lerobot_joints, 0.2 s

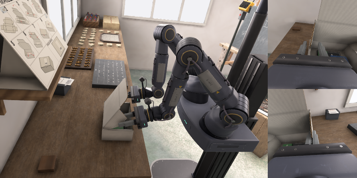R joints -23 60 -7 123 24 -78 -13, 545 -84 968, 97 -3 -23, -3 -100 -1, 2. L joints -25 55 -16 127 18 -70 -7, 538 123 967, 95 2 -31, 2 -100 1, 40. Torso joints 575. Base. Camera 620 831 1584, -15 -84 -52, -99 10 12
{"right_j1.pos": -23.3, "right_j2.pos": 60.2, "right_j3.pos": -6.9, "right_j4.pos": 122.9, "right_j5.pos": 24.3, "right_j6.pos": -78.3, "right_j7.pos": -12.9, "right_grip.pos": 2, "left_j1.pos": -24.8, "left_j2.pos": 55.3, "left_j3.pos": -15.9, "left_j4.pos": 127.2, "left_j5.pos": 18.4, "left_j6.pos": -70.3, "left_j7.pos": -6.7, "left_grip.pos": 36, "t1.pos": 574.6, "forward.pos": 0.0, "left.pos": 0.0, "turn_left.pos": 0.0}

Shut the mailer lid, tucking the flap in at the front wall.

{"right_j1.pos": -23.3, "right_j2.pos": 60.2, "right_j3.pos": -6.8, "right_j4.pos": 122.9, "right_j5.pos": 24.6, "right_j6.pos": -78.4, "right_j7.pos": -12.9, "right_grip.pos": 0, "left_j1.pos": -26.2, "left_j2.pos": 50.9, "left_j3.pos": -16.4, "left_j4.pos": 131.1, "left_j5.pos": 18.1, "left_j6.pos": -67.0, "left_j7.pos": -8.7, "left_grip.pos": 36, "t1.pos": 574.6, "forward.pos": -0.1, "left.pos": 0.0, "turn_left.pos": 0.0}
